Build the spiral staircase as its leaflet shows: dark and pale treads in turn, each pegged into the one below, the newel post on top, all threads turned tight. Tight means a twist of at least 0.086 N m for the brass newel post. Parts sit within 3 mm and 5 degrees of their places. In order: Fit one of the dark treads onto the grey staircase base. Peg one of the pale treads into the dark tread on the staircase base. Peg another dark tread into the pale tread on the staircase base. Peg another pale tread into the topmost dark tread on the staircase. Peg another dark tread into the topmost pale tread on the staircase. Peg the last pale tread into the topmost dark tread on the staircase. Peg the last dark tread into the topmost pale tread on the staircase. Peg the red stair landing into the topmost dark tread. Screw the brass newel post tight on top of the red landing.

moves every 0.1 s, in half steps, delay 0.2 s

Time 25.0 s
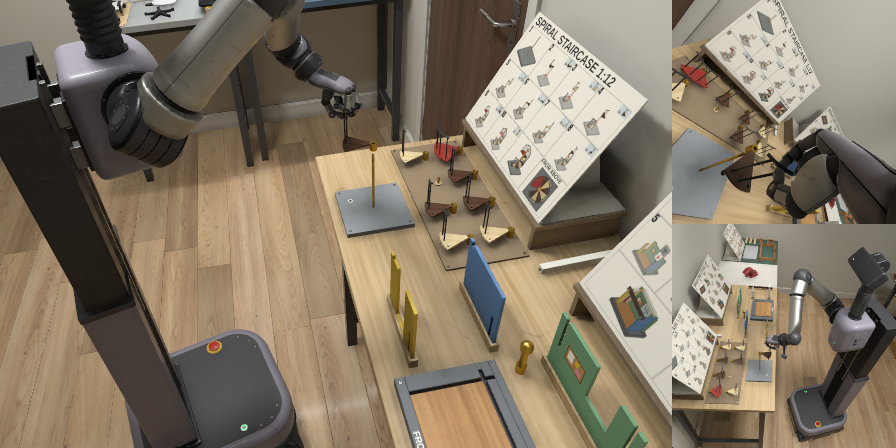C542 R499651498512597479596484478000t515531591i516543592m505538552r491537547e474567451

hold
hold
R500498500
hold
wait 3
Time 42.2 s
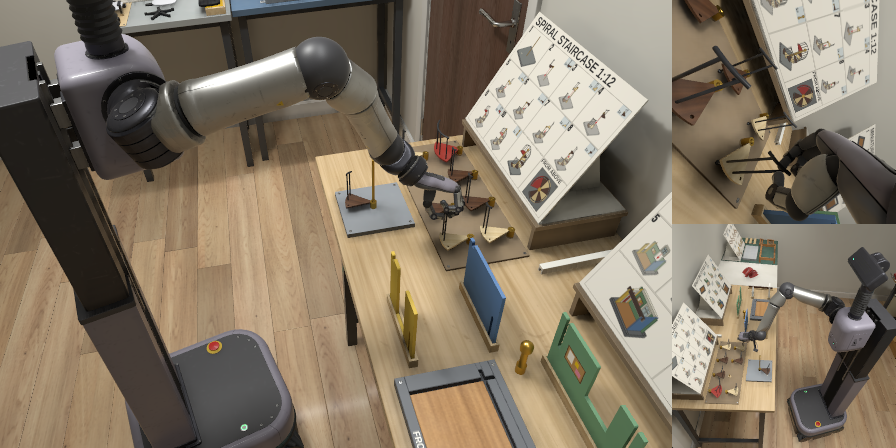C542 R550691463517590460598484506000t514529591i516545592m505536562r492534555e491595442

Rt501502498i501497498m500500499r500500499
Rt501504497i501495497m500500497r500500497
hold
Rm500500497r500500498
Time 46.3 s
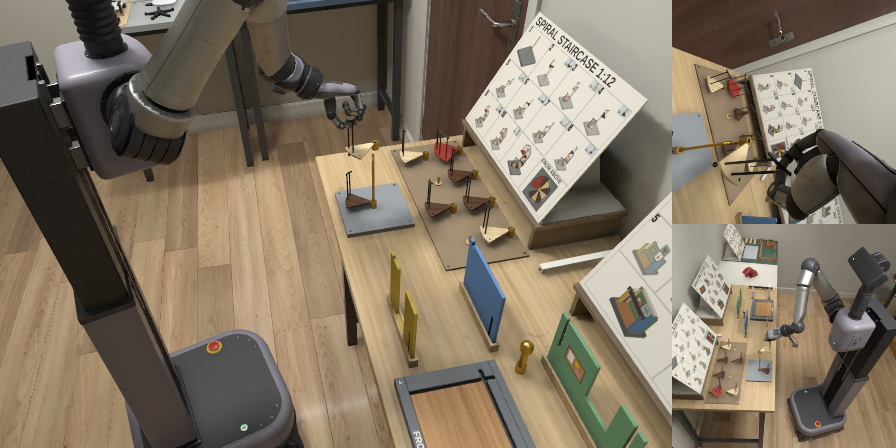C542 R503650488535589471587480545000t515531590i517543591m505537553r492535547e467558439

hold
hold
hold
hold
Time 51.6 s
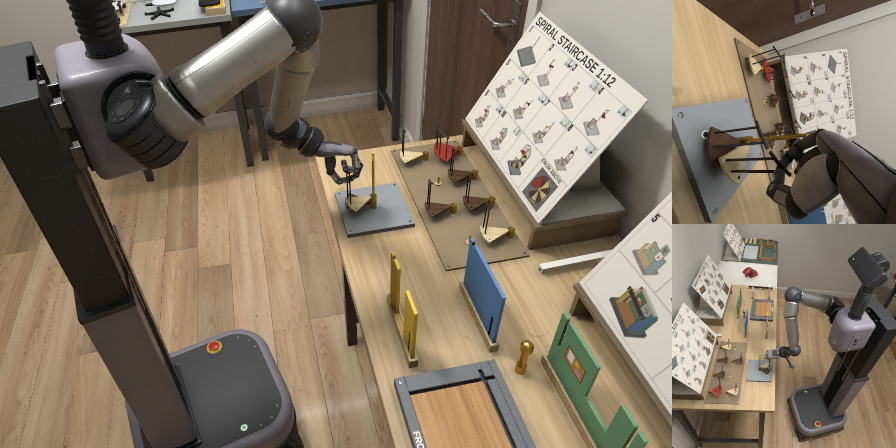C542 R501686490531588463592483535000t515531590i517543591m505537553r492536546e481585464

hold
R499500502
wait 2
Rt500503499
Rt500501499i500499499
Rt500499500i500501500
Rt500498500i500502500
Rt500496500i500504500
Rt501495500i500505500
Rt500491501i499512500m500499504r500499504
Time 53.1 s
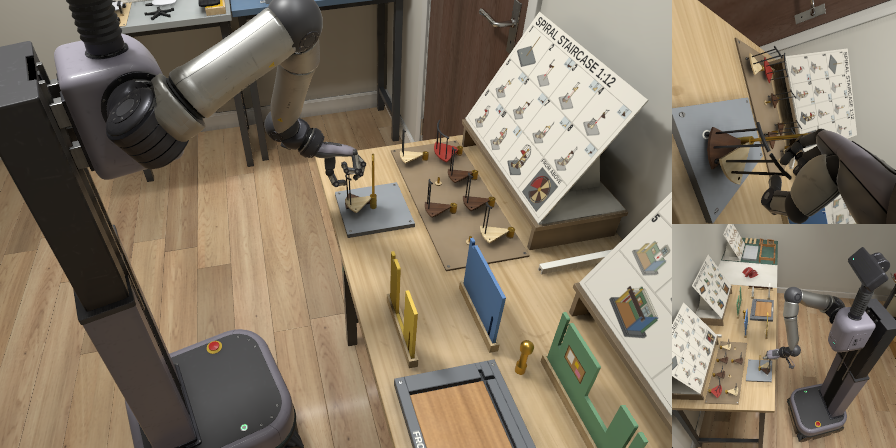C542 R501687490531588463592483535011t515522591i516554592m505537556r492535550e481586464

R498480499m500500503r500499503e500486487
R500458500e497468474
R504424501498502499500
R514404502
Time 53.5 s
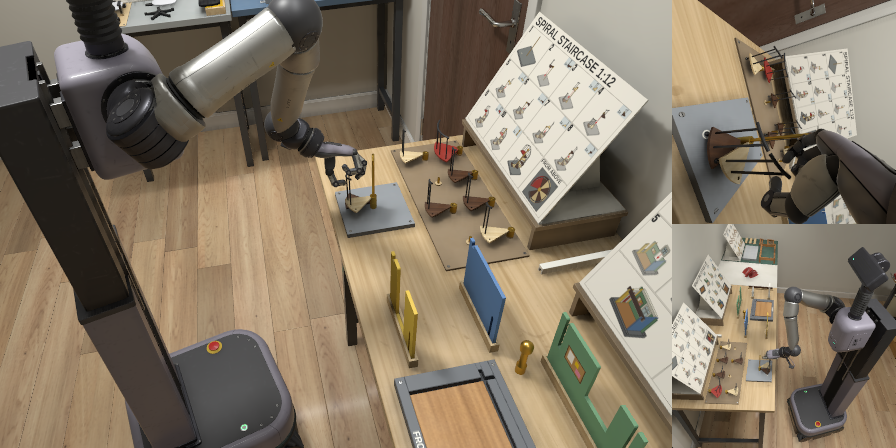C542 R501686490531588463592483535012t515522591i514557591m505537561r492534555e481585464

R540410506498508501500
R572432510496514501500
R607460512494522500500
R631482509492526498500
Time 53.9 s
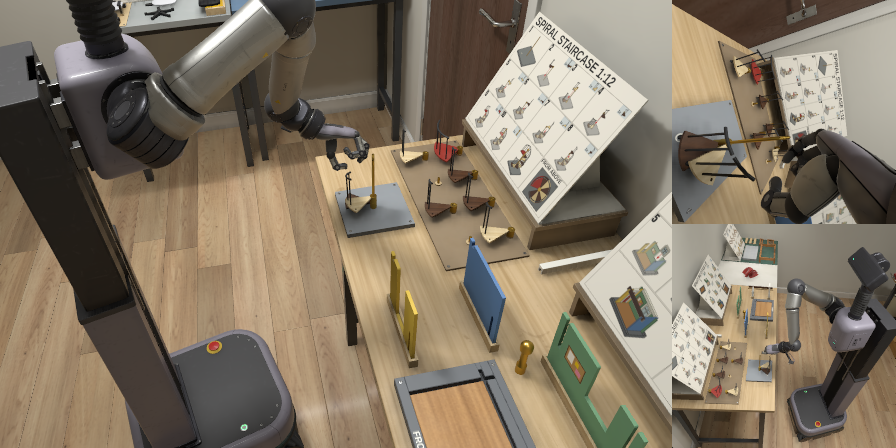C542 R503674490530588462592483534012t515522591i514557591m505537562r492534555e479576458

R641502506492528498500
R640520499492530498500
R630544494494528498500
R615566487494526498500
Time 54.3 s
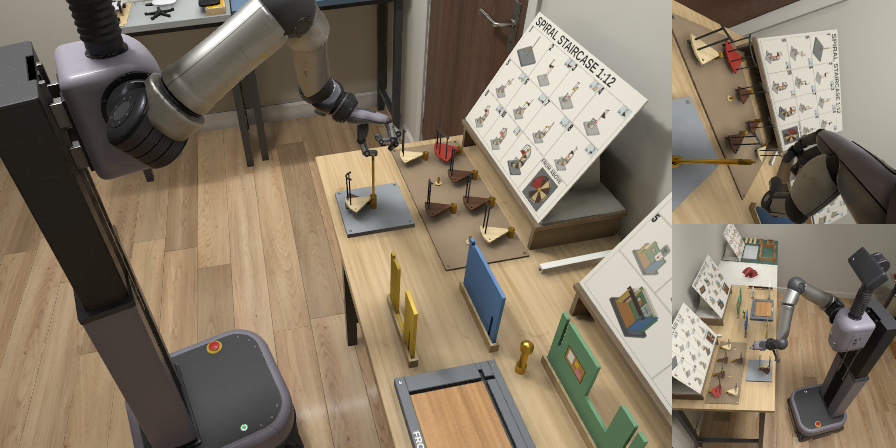C542 R522669491525586456596484523012t515522591i514557591m505537562r492534555e480577456

R588572487494520498500
R562564490496514499500
R533542494
hold
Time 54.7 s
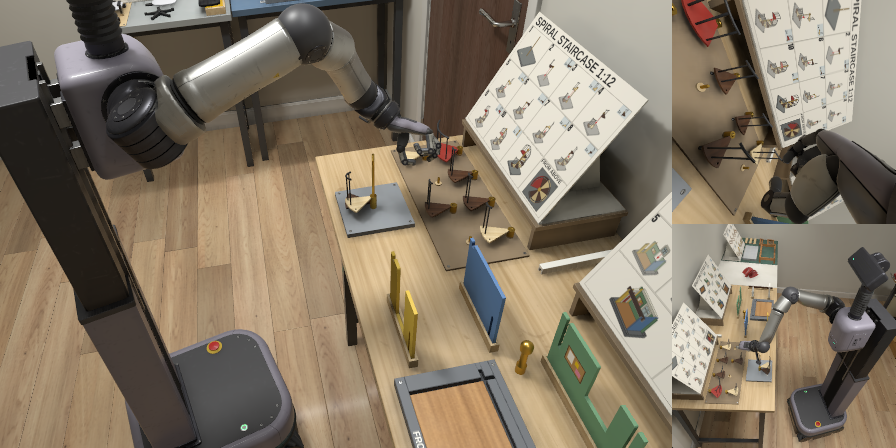C542 R541678490518584449598484509012t515522591i514557591m505537562r492534555e485591461

hold
hold
hold
hold
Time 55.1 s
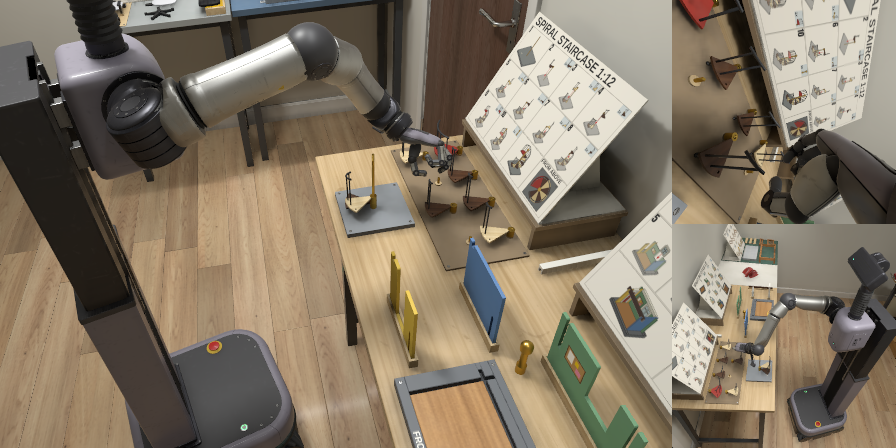C542 R545683489516584448599484506012t515522591i514557591m505537562r492534555e486597462

hold
R498506501
R498516501499500498500
R498530501499502498500
R498536499
R498536499
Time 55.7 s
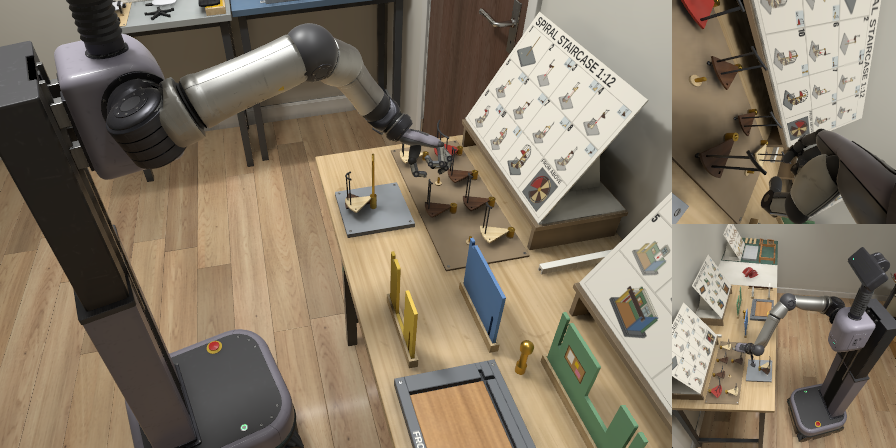C542 R545683489517584448599484506012t515522591i514557591m505537562r492534555e486598463

R498532499
hold
R498510501
hold
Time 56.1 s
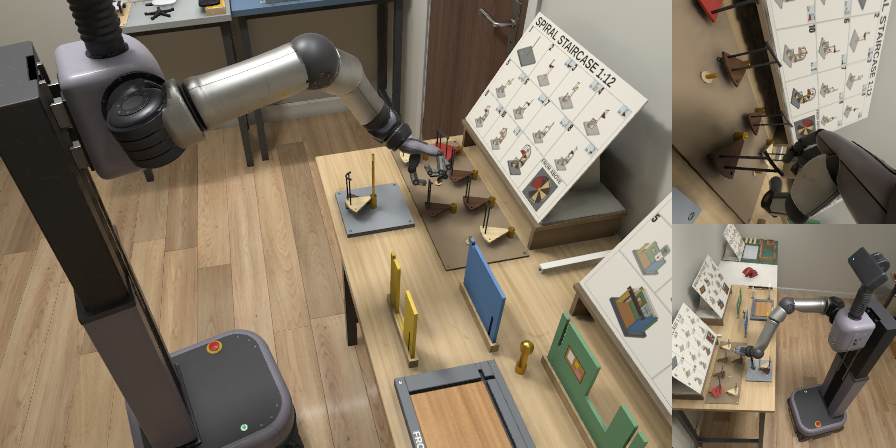C542 R545690489517583448598483505012t515522591i514557591m505537562r492534555e486603464

hold
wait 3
Rt500505500i500495500
R498496499
Ri501495500
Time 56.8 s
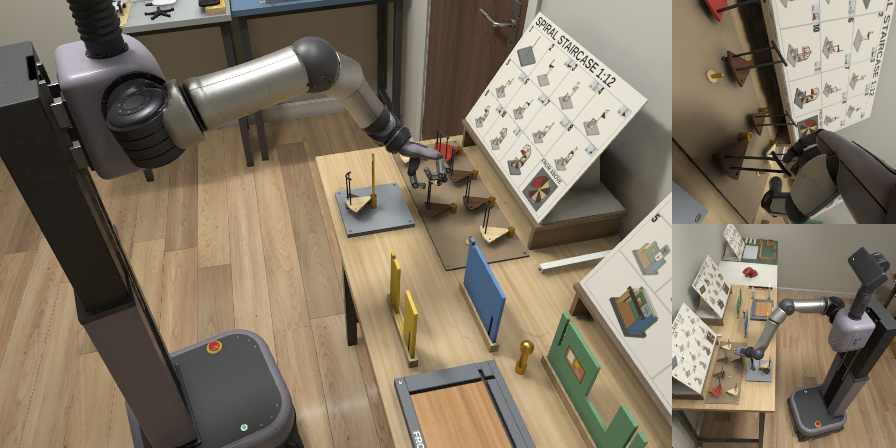C542 R545691489517584448598483505012t515522591i514557591m505537562r492534555e486604465

Ri501495500
R496498499t500501500i501495500
Rt500502500i500495500
Rt500502500i500495500
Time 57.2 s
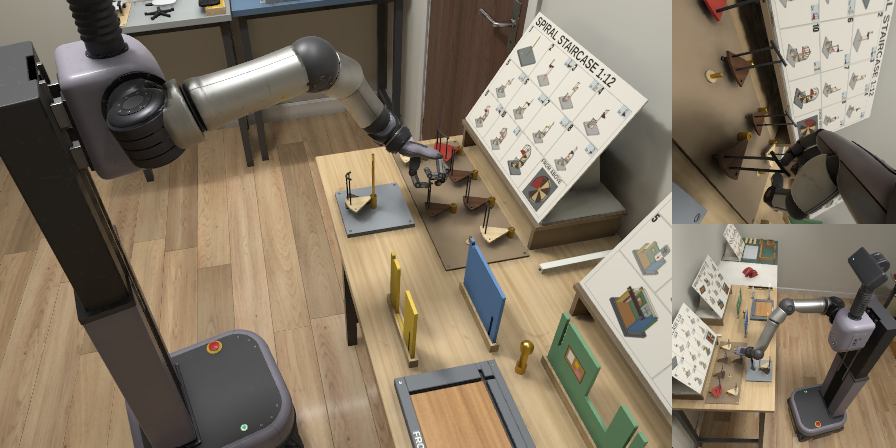C542 R545691489517584448598483505005t515527591i515552591m505537562r492534555e486604464

Rt500503500i500495500
Rt500504500
Rt500504500
Rt500500499
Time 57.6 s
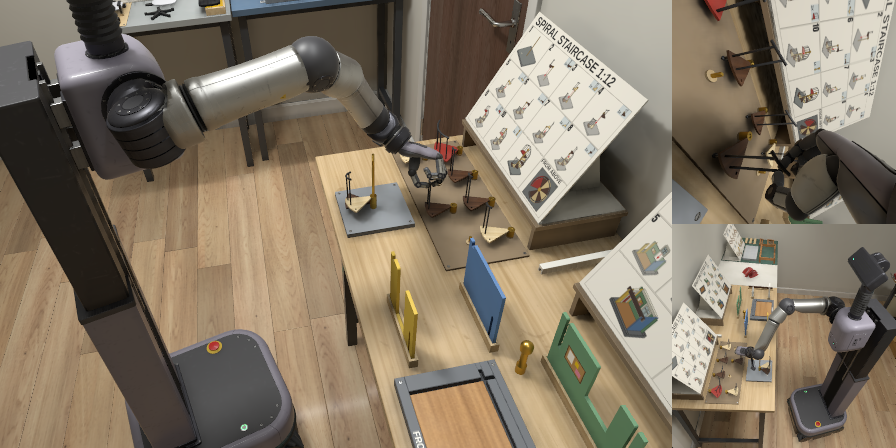C542 R545691489517584448598483505000t515529591i516545592m505537562r492534555e486604464

Rt500502498i500497498r500500499
Rt500503498i501495497m500500497r500500497
hold
Rt501504498m500500497r500500498
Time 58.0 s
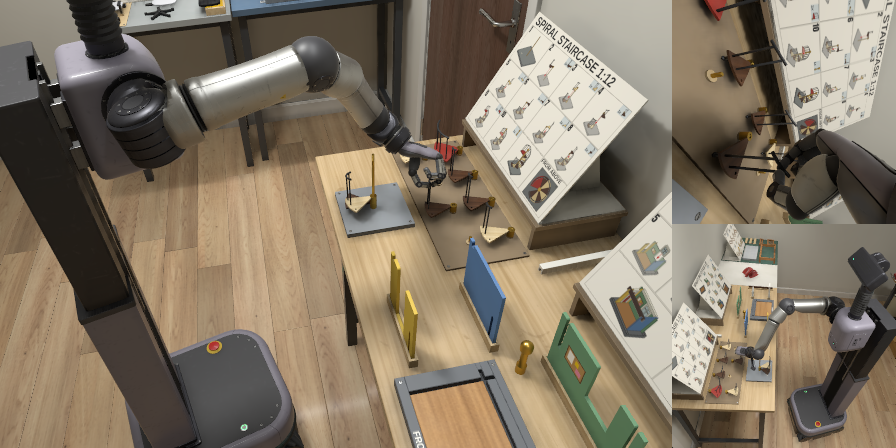C542 R545691489517584448598483505000t515531590i516543592m505537562r492534555e486604464

Rt501505498i501496498m500500497r500500498
R498494501r500500498
R498486501m500500497r500500498
R498476501r500500498
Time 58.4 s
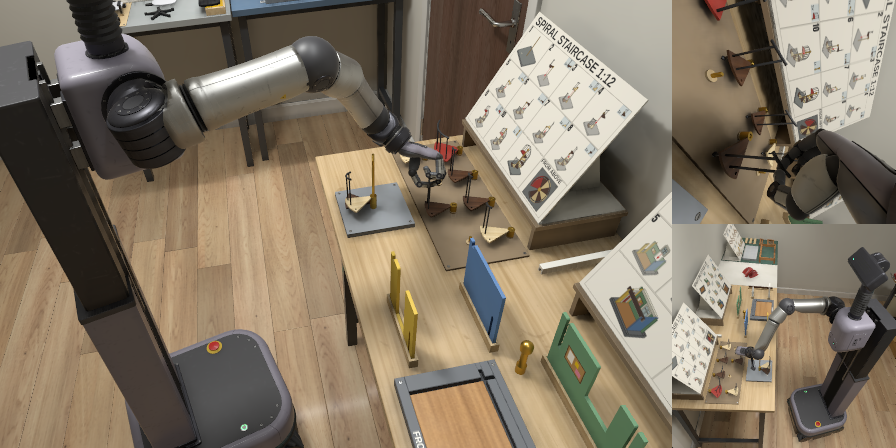C542 R545691489517584448598483505000t515531590i516542591m506537558r492534552e486604464

R498466499m500500498r500500498
R498458499
R498454499m500500498r500501498
R498462501
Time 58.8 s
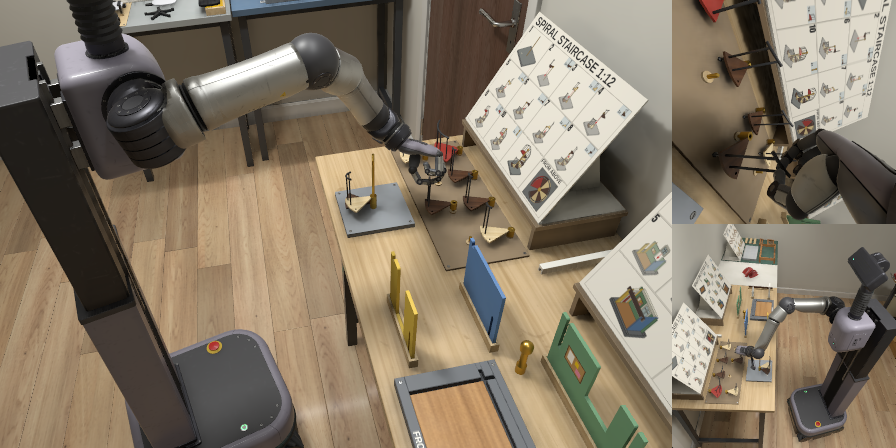C542 R545689489517583448598483505000t515531590i517542592m506537555r492534550e486602464

R498474501
hold
Rm500501499r500501499
hold
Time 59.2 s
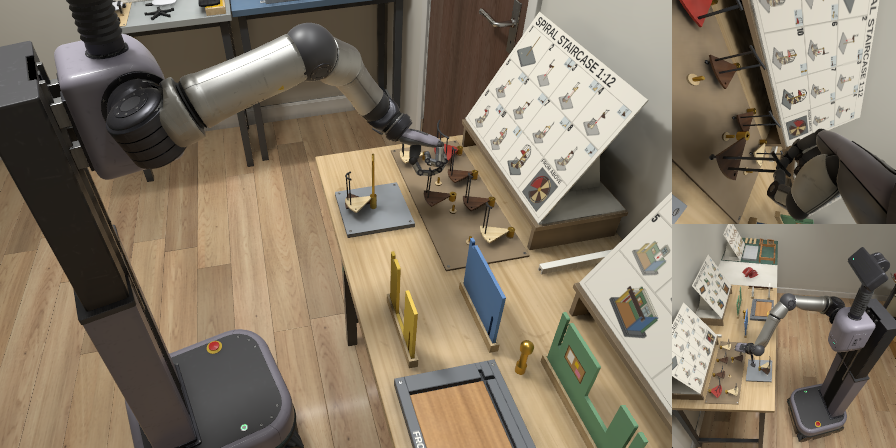C542 R545683489517584448598483505000t514531590i517542592m506537553r492535547e486597463

hold
R498486499
R498468499
R496440501
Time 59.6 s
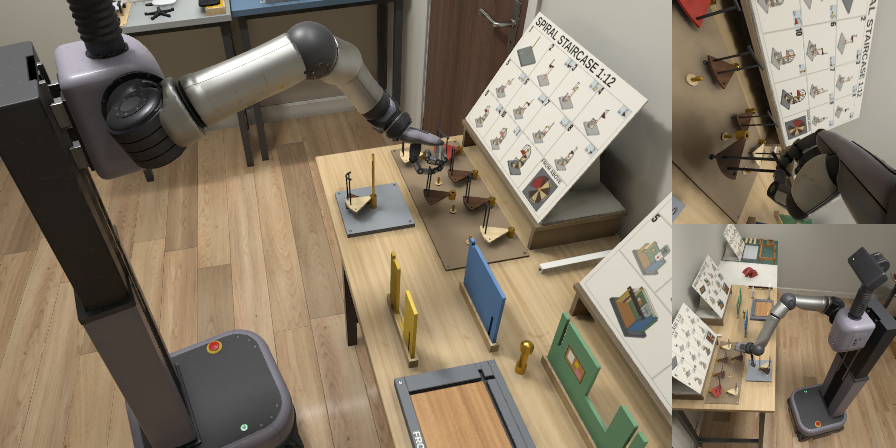C542 R545682489517584448598483505000t514531590i517542592m506538552r492536547e486597462

R494414500501498498500
R480392496500490500500
R468380490500482500500
R445380481498468499500e465388422
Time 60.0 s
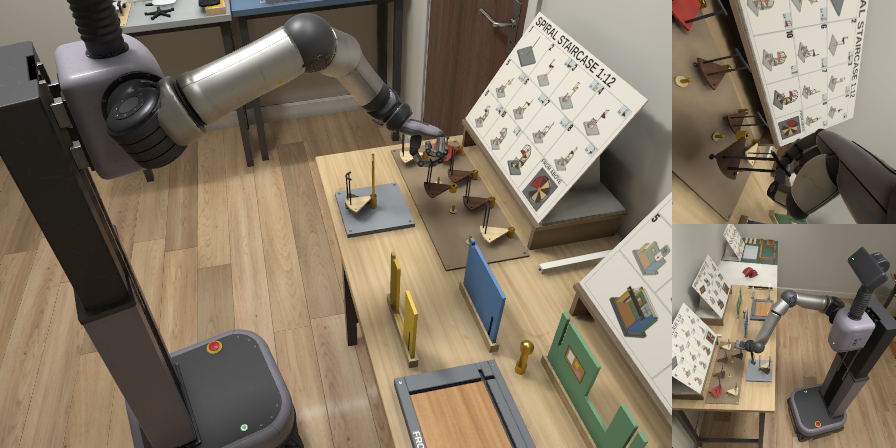C542 R545675489517583448598483505000t514531590i517542592m506538552r492536547e485592461

R427390473499456498500
R413410469497446497500
R406430467497438497500
R404452471497434495500
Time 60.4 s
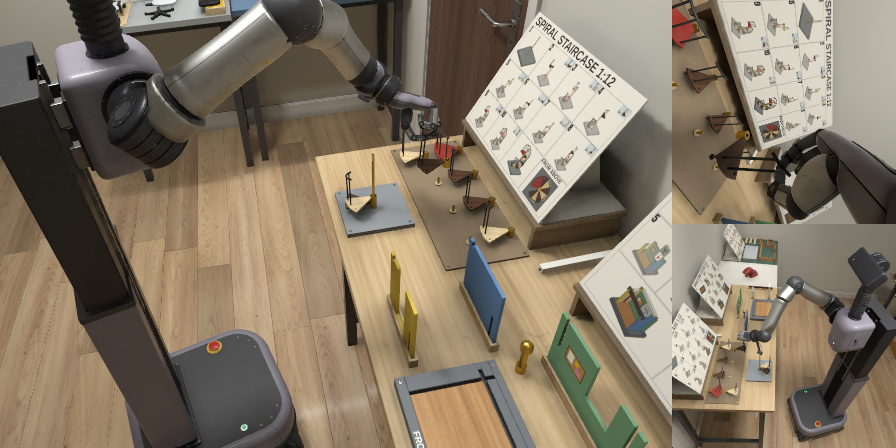C542 R539657487525583451597482519000t514531590i517542592m506538552r492536547e481575450

R406470478497432495500
R414486486499432496500
R423496493499432498500
R432502502501434498500e489504413
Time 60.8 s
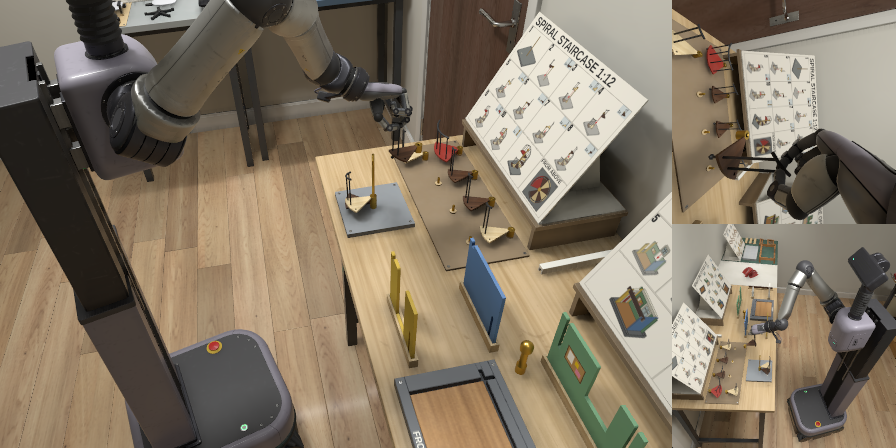C542 R525648482543582461584480551000t514531590i517542592m506538552r492536547e473563435

R441506507501438498500e496514419
R455510511501448498500e502520434
R467512513500460500500e505522451
R480514511500472500500e509518471
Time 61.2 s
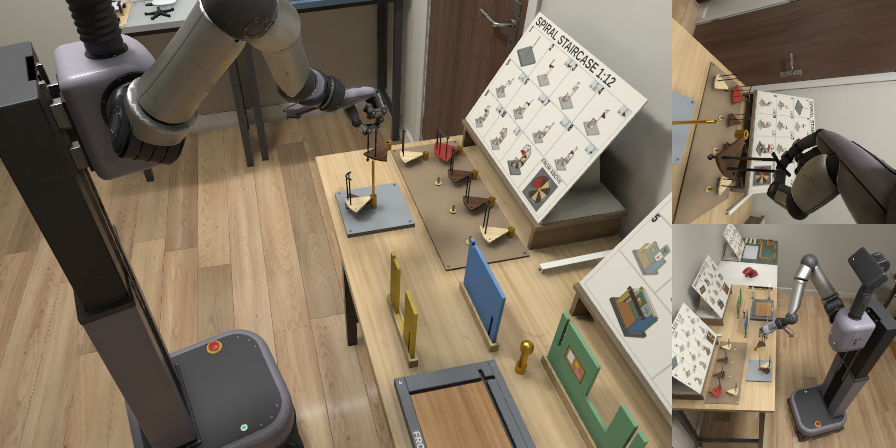C542 R515647482555581479560479577000t514531590i517542592m506538552r492536547e470562421

R489512507t502505498e509514484
R494510505
hold
hold
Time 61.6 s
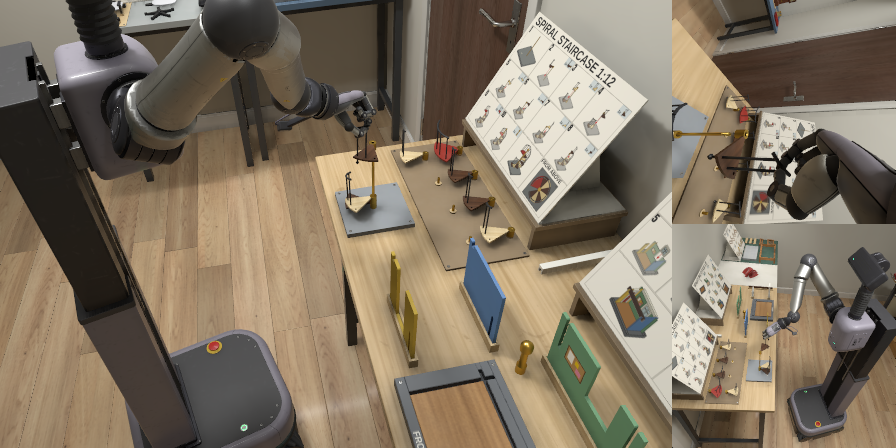C542 R511650484559580490544479587000t514531590i517542592m506538552r492536547e471565415

hold
hold
hold
hold
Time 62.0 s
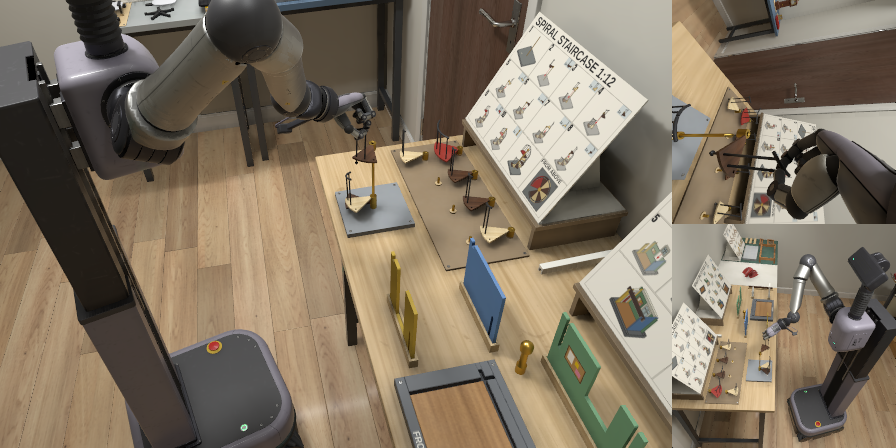C542 R511650484559581490543479588000t515532590i517543592m506538552r492536547e471565415

R498498501498500499500
R497498503497500497500
R495498503495500494500
R495498503495500494500
R495500503495500494500
R497498503495500494500
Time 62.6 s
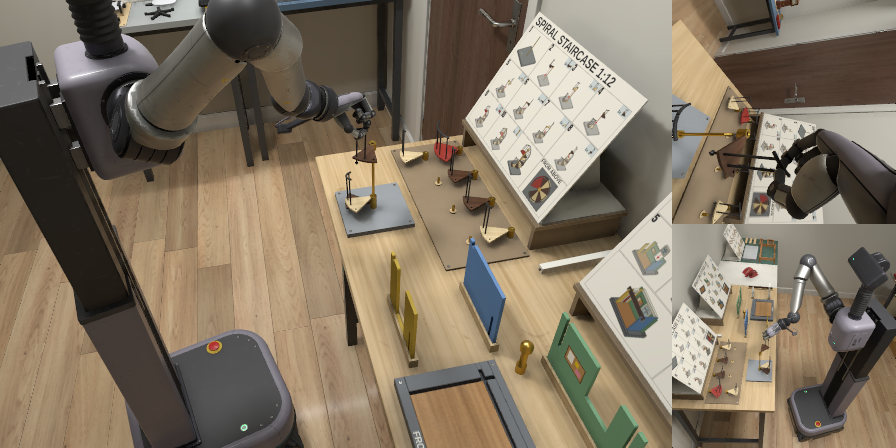C542 R510650484559580489543479588000t515532590i517543592m506538552r492536547e471565416

hold
hold
hold
hold
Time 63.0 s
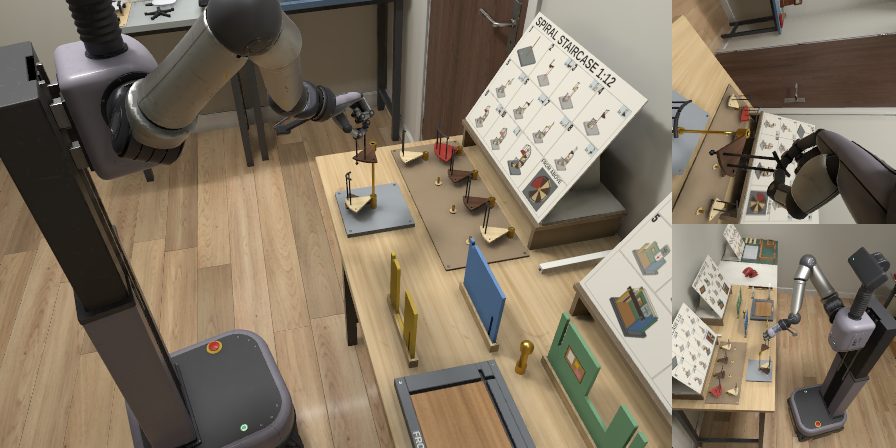C542 R510650484562578488543480588000t515532590i517543592m506538552r492536547e471564418

hold
R500504500
R501508498
R501516498
R498520499
R498522501
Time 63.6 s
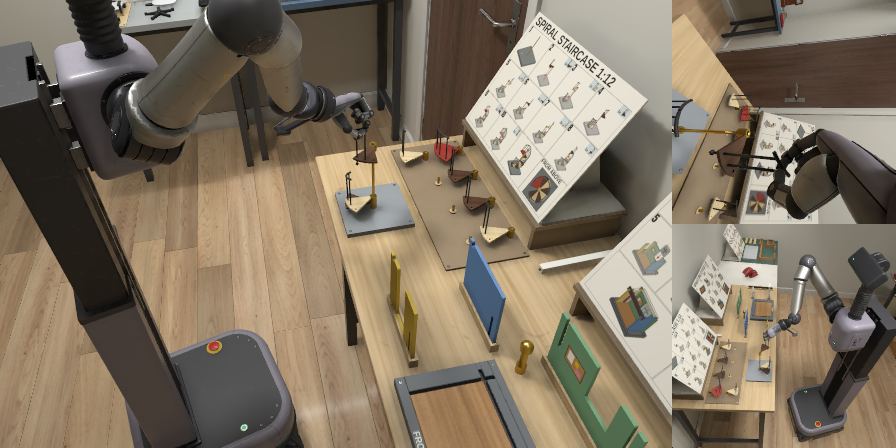C542 R510651484562578487543480588000t515532590i517543592m506538552r492536547e472565418

R498518501
R498512501
R499506502
hold
